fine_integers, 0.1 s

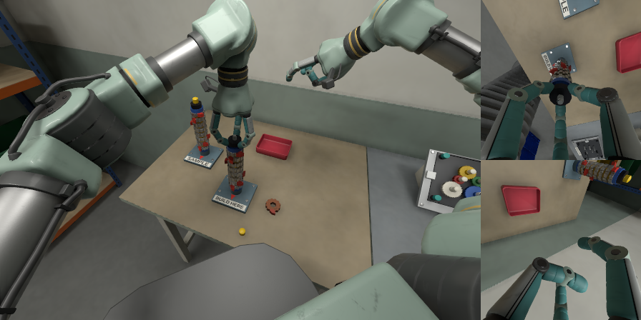R 551 -408 312, 66 24 -71, 67 24 71, 55, tips 0 28 102, 34 19 147, -35 20 147. L 467 -168 232, -2 1 -100, 82 -57 -2, 27, tips 0 21 145, 19 -10 146, -19 -12 146. Base. Head -22 45. Camera 101 -34 551, 65 -27 -71, -38 -93 0
55071,-40775,31191,14715,20934,8655,5515,0,2801,10186,3362,1947,14679,-3452,1994,14717,46733,-16793,23172,-27734,-14440,145,2687,0,2085,14508,1854,-1007,14561,-1910,-1160,14592,0,0,0,-3888,7881

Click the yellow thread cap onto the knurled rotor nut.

55047,-40790,31170,14718,20932,8657,5529,0,2787,10132,3366,1961,14673,-3456,2007,14711,46624,-16823,23416,-30763,-5702,191,1239,0,-610,12910,-1706,721,11863,1627,1029,11780,-10,0,-2,-3859,7881
